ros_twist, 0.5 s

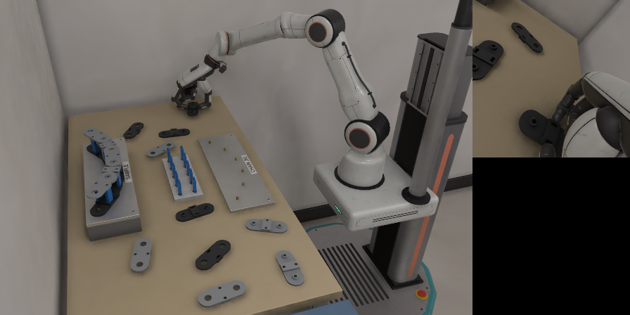R 551 -466 7, 0 0 -100, 98 -22 0, 22, tips 24 37 154, 24 97 156, 9 62 97, -14 57 86, -30 57 78. Base. Camera 809 1116 828, -22 -81 -55, -96 27 0

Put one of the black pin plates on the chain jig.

twist: {linear: {x: 0.000, y: -0.001, z: 0.015}, angular: {x: 0.00, y: 0.00, z: 0.00}}
gripper: {position: 0.006}
thumb: {thumb_x: -0.002, thumb_y: 0.002, thumb_z: 0.000}
index: {index_x: 0.000, index_y: -0.002, index_z: 0.000}
middle: {middle_x: 0.001, middle_y: 0.001, middle_z: -0.010}
ring: {ring_x: -0.001, ring_y: 0.001, ring_z: -0.007}
little: {little_x: -0.002, little_y: 0.004, little_z: -0.009}
cmd_vel: {linear: {x: 0.000, y: 0.000}, angular: {z: 0.000}}
